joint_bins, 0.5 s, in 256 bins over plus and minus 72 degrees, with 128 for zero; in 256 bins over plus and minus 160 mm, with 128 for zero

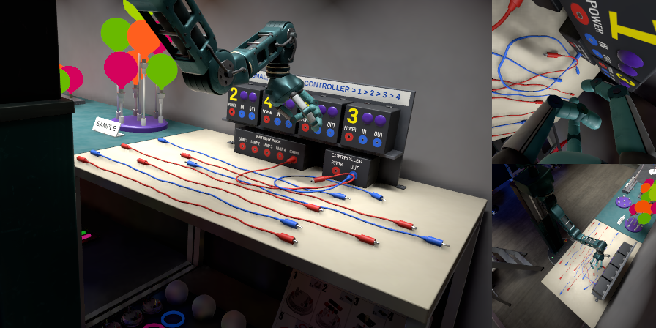R joints 2 39 77 -2 -111 72, 612 -119 151, 22 -65 -73, 14 -72 68, 33, tips 0 30 107, 19 11 152, -19 11 152. Torso joints 677. Base. Camera -373 -567 367, 80 52 -29, 56 -82 8

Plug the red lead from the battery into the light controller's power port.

131 124 120 129 138 114 57 128 128 128 128 128 128 128 128 128 128 128 128 128
